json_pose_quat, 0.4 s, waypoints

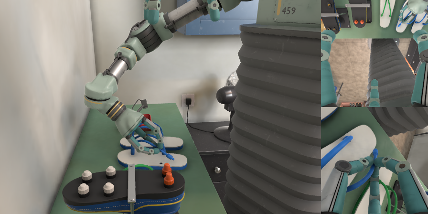R 364 -249 854, -51 55 -66, 40 83 38, 4, tips 0 -11 146, 7 4 145, -9 6 146. L 446 -80 1241, 0 0 -100, 0 -100 0, 142, tips 0 82 147, 71 -41 147, -71 -41 147. Base. Camera 774 336 1257, -55 -76 -36, -81 59 0
{"right": {"position": [0.364, -0.249, 0.854], "rotation": [0.323, -0.130, -0.901, -0.259], "gripper": 0.004, "thumb": [0.000, -0.011, 0.146], "index": [0.007, 0.004, 0.145], "middle": [-0.009, 0.006, 0.146]}, "left": {"position": [0.446, -0.080, 1.241], "rotation": [0.001, -1.000, 0.000, 0.001], "gripper": 0.142, "thumb": [0.000, 0.082, 0.147], "index": [0.071, -0.041, 0.147], "middle": [-0.071, -0.041, 0.147]}, "base": [0.000, 0.000, 0.000]}

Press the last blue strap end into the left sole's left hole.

{"right": {"position": [0.351, -0.254, 0.841], "rotation": [0.329, -0.015, -0.923, -0.198], "gripper": 0.000, "thumb": [0.000, -0.005, 0.142], "index": [0.000, 0.000, 0.140], "middle": [0.000, 0.000, 0.141]}, "left": {"position": [0.446, -0.081, 1.241]}}
